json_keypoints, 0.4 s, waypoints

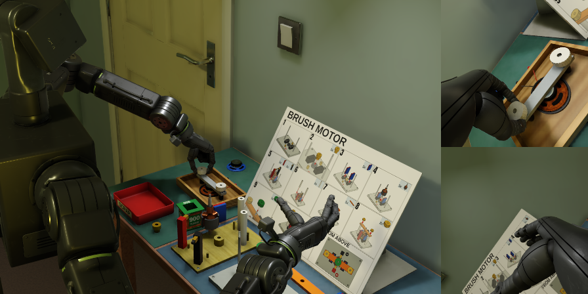R 505 -220 250, 42 89 16, 90 -43 1, 81, tips 13 -10 103, 18 89 104, 3 90 105, -11 90 102, -24 88 86. L 525 306 52, -3 0 -100, -99 16 3, 9, tips 10 -24 103, 14 -56 105, 6 -36 57, -8 -34 50, -18 -33 46. Base. Camera -99 -1059 884, 40 80 -45, 90 -45 0
{"right": {"points": [454.2, -326.7, 230.1, 459.8, -198.1, 249.3, 550.5, -241.5, 250.2], "thumb": [12.5, -10.3, 103.3], "index": [17.8, 89.0, 104.3], "middle": [3.3, 89.6, 105.3], "ring": [-10.6, 89.9, 102.2], "little": [-23.6, 87.9, 85.8]}, "left": {"points": [528.4, 305.0, 171.9, 510.2, 307.9, 52.4, 539.1, 303.2, 51.5], "thumb": [9.8, -24.3, 103.4], "index": [14.3, -56.0, 104.9], "middle": [5.7, -36.4, 56.5], "ring": [-8.5, -33.7, 50.5], "little": [-18.0, -33.4, 46.0]}, "base": [0.0, 0.0, 0.000]}

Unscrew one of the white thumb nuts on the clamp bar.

{"right": {"points": [454.2, -326.9, 230.3, 459.9, -198.3, 249.3, 550.6, -241.8, 250.2]}, "left": {"points": [526.6, 305.1, 171.5, 519.0, 297.8, 51.6, 532.9, 312.2, 51.5], "thumb": [15.8, -39.3, 98.4], "index": [15.6, -38.5, 99.1], "middle": [5.7, -36.4, 53.5], "ring": [-8.4, -34.7, 48.5], "little": [-18.0, -34.4, 44.0]}, "base": [-0.1, -0.1, 0.000]}
